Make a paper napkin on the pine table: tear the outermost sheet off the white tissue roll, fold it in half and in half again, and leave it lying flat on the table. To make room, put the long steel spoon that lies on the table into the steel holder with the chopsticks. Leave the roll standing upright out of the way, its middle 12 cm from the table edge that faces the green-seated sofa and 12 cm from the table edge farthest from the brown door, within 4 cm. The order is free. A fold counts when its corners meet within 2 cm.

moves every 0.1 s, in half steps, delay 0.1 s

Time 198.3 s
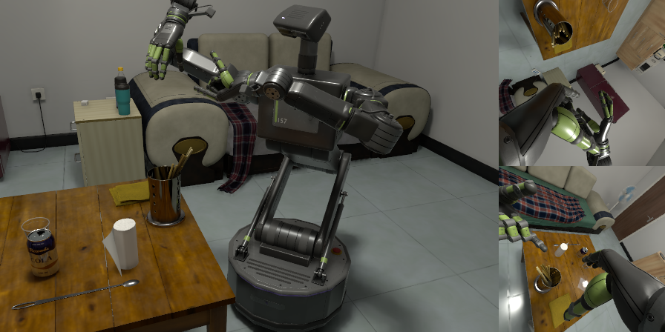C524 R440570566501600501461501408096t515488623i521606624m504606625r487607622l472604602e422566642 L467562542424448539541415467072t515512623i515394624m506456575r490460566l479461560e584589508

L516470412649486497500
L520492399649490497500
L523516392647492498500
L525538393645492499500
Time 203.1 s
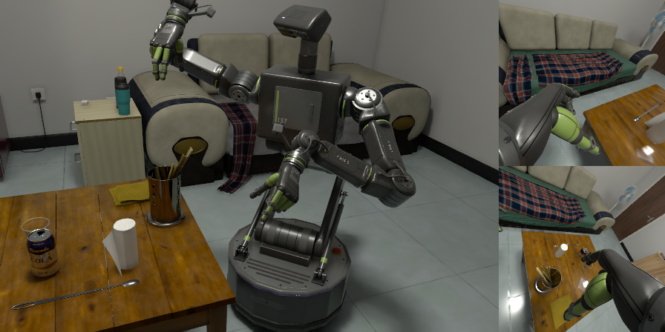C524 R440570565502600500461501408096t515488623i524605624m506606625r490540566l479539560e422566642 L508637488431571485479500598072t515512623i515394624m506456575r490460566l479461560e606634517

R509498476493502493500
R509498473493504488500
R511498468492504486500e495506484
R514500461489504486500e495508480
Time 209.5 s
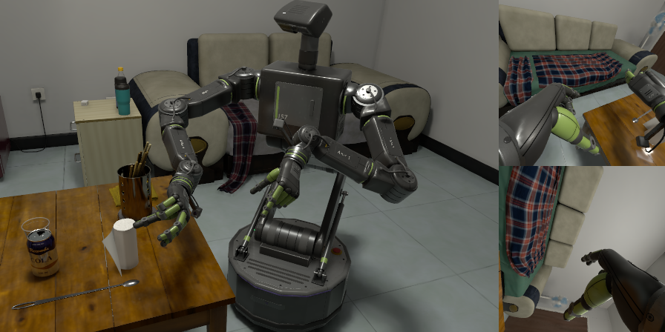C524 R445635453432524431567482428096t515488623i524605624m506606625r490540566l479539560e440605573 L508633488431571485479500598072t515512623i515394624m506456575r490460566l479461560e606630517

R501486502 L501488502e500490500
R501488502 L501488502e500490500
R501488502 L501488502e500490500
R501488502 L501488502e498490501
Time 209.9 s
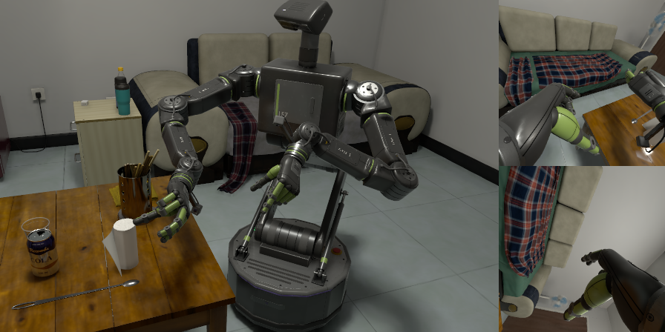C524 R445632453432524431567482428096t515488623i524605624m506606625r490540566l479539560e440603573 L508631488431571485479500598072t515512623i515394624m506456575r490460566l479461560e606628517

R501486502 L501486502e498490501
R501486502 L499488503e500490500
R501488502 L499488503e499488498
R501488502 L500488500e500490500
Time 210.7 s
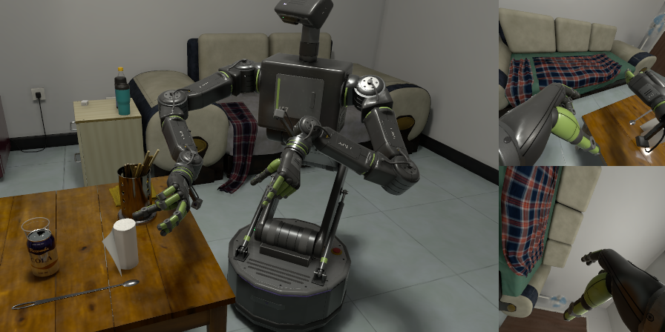C524 R445628453432524431567482428096t515488623i524605624m506606625r490540566l479539560e440599573 L508627488431571485479500598072t515512623i515394624m506456575r490460566l479461560e606623517

R499488503 L501488502e500492500
R501488502 L501488502e500492500
R501490502 L501490502e500492500
R501490502 L501492502e500492500
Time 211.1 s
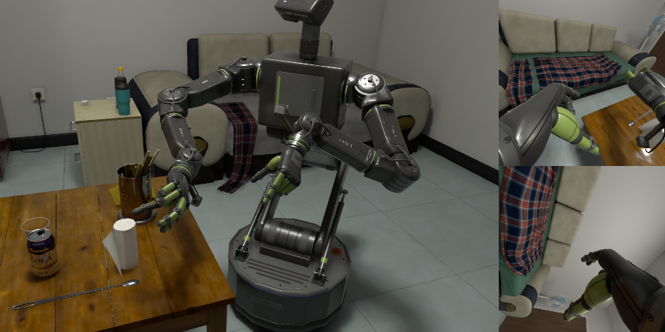C524 R445626453432524431567482428096t515488623i524605624m506606625r490540566l479539560e440597573 L508625488431571485479500598072t515512623i515394624m506456575r490460566l479461560e606621517

R501490502 L501492502e500492500
R500490500 L501492502
R501492502 L501492502
R501494502e502496499 L501492502e498494501
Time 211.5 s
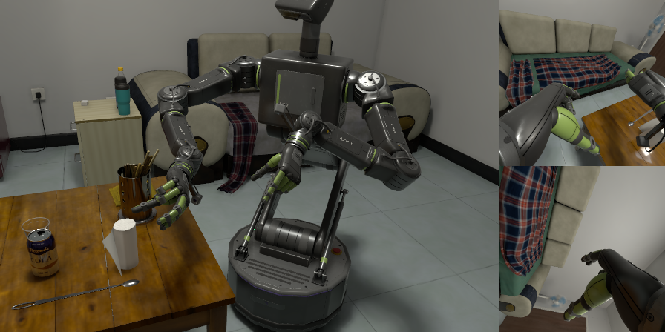C524 R445624453432524431567482428096t515488623i524605624m506606625r490540566l479539560e440595573 L508623488431571485479500598072t515512623i515394624m506456575r490460566l479461560e606620517

R501492502 L501492502
hold
R501496502 L501498502
hold
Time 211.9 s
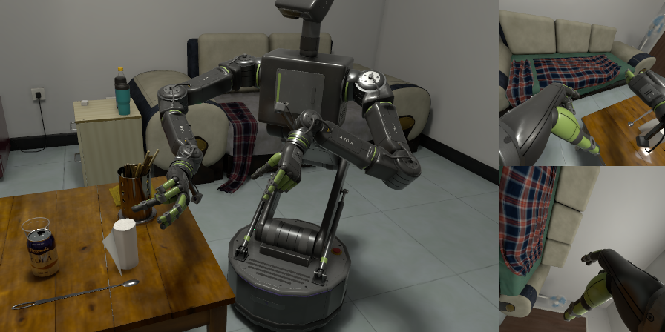C524 R445624453432524431567482428096t515488623i524605624m506606625r490540566l479539560e440594573 L508623488431571485479500598072t515512623i515394624m506456575r490460566l479461560e606619517

hold
L500496500
hold
hold
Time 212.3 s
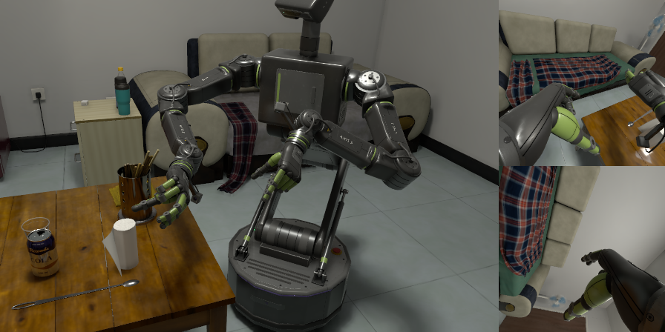C524 R445623453432524431567482428096t515488623i524605624m506606625r490540566l479539560e440594573 L508622488431571485479500598072t515512623i515394624m506456575r490460566l479461560e606619517

R499496503t500501500i500499500m500499500
R497492507501502497500t500512501i500485501m500488500
R496488512502504492500i500485501
R492478521501506483500t500514501i500487500m500488500
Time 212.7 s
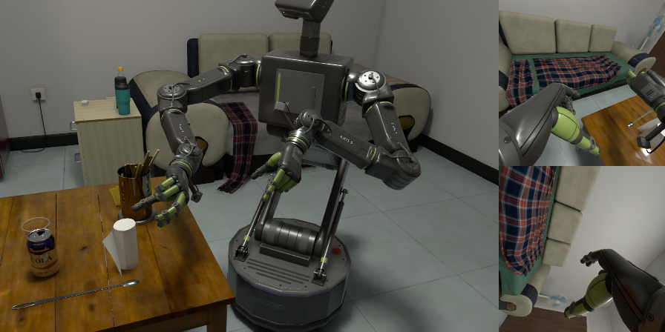C524 R444623453431526432565481427087t515495624i524596626m506599625r490540566l479539560e439594574 L508622488431571485479500598072t515512623i515394624m506456575r490460566l479461560e606619517

R488470531502508477500t500511500i500489500m500488500
R484462538504510472500t500512500i500488500m500488500
R481460542505510466500t500513500i500488500m500488500
R480460543504510465500t500512500i500488500m500488500
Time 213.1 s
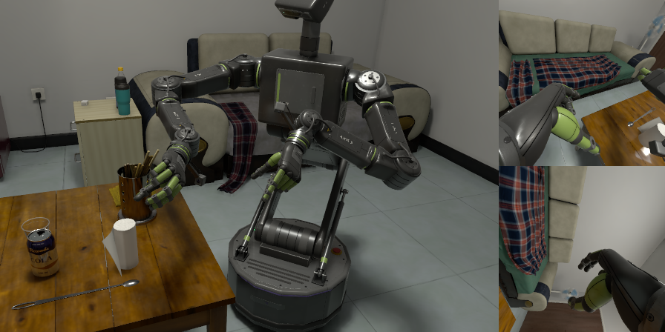C524 R441617460433540437556471422057t515510624i524580625m506584625r490540566l479539560e434589578 L508622488431571485479500598072t515512623i515394624m506456575r490460566l479461560e606619517

R480460543505510466500t500510500i500488500m500488500 L501498502
R480460543508510467500t500509500i500495500m500488500
R478462544509508469500t500509500i500495500m500495500e477454538 Le501500502
R477468550514504473500t500503500i500497500m500495500
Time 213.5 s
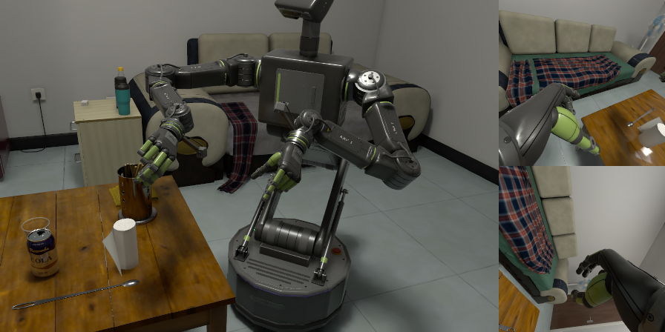C524 R437609470442559444541461417031t515523625i524569625m506569626r490540566l479539560e428581587 L508622488431571485479500598072t515512623i515394624m506456575r490460566l479461560e606619517

R473472555520498476500t500504500
R470480558525492480500t500505499i500497499m500496499l500500499
R469482559528490480500t500501500i500499500m500499500l500500499
R470482561531488481500t500501500l501500500e489460547
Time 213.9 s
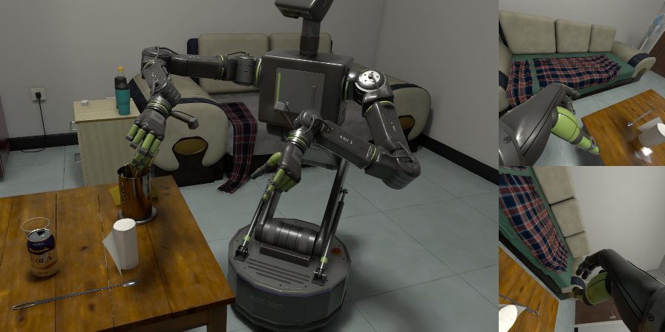C524 R431605482455576453537468413021t515529624i524565625m506565625r490540566l479539559e423570597 L508622488431571485479500598072t515512623i515394624m506456575r490460566l479461560e606619517

R470482561531486481500t500499500i500501500l500500501e489484540
R471486560531486481500
R471484560531486481500
R472484562531486481500
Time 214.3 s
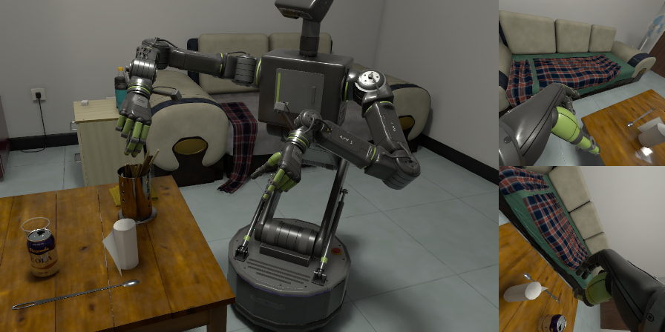C524 R424602496470590468542482411022t515528624i524565625m506565626r490540566l478539560e420565606 L508622488431571485479500598072t515512623i515394624m506456575r490460566l479461560e606619517

R472484562529486482500
R471486560529486482500
R471488563527486483500
R469498568522488486500
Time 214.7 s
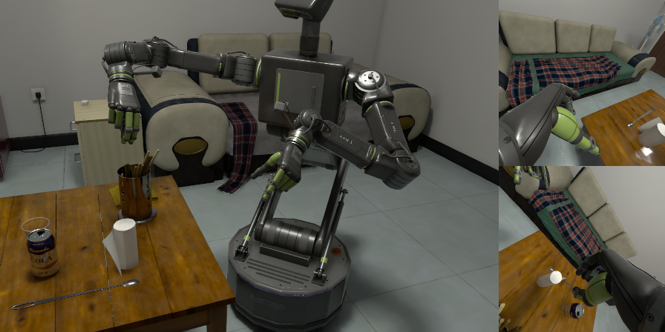C524 R418600510486598486549495413022t515528624i524565625m506565626r490540566l478539560e420565610 L508622488431571485479500598072t515512623i515394624m506456575r490460566l479461560e606619517

R466508575519490488500e494502528
R464518583514494492500
R464524590507496493500
R464528593504496495500
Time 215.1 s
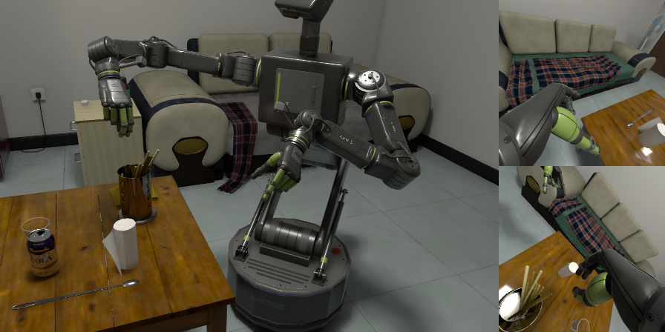C524 R410603528495600497555500416022t515528624i524565625m506565626r490540566l478539560e418566616 L508622488431571485479500598072t515512623i515394624m506456575r490460566l479461560e606619517

R464530590504496495500
R467534584504496495500 L503498501
R474538575504496495500
R485546559
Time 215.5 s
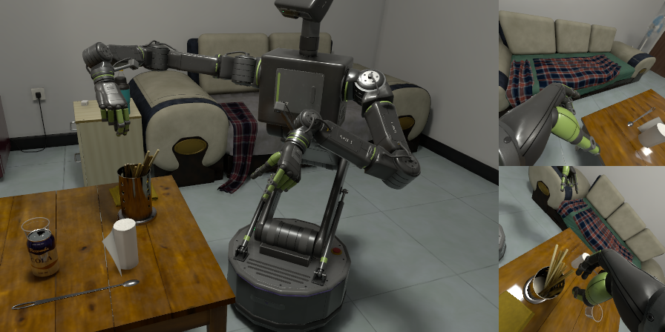C524 R403611547499600499557500418022t515528624i524565625m506565626r490540566l478539560e416572631 L508622488431571485479500598072t515512623i515394624m506456575r490460566l479461560e606619517

R496554540
R505560523
R510562513
R512560509
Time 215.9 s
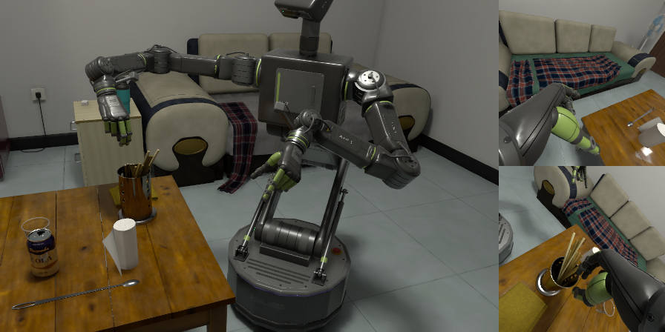C524 R402623555499600500558500418022t515528624i524565625m506565626r490540566l478539560e417577640 L508622488431571485479500598072t515512623i515394624m506456575r490460566l479461560e606619517

R512552509
R509534506500500500500
R507518503
R506508501
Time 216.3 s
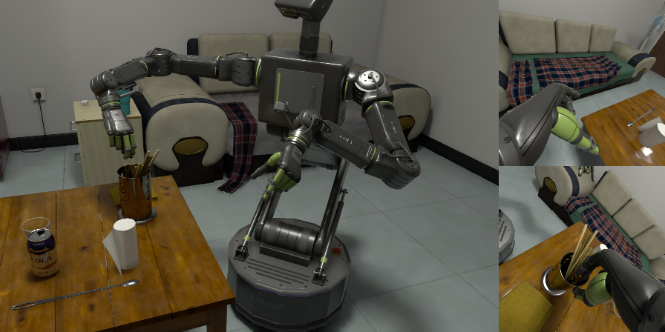C524 R404634557499600500558500418022t515528624i524565625m506565626r490540566l478539560e417579642 L508622488431571485479500598072t515512623i515394624m506456575r490460566l479461560e606619517

hold
hold
hold
hold
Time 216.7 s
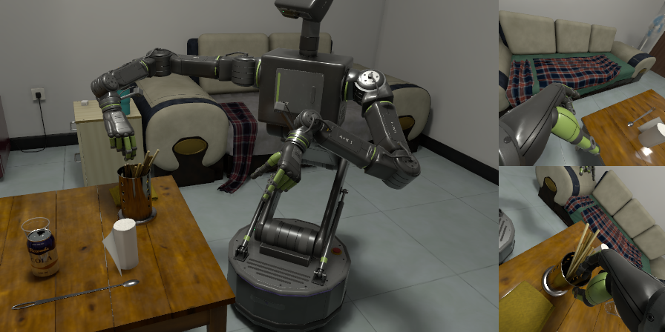C524 R404635557500600500558500418022t515528624i524565625m506565626r490540566l478539560e417579642 L508622488431571485479500598072t515512623i515394624m506456575r490460566l479461560e606619517

hold
R503494501
hold
hold
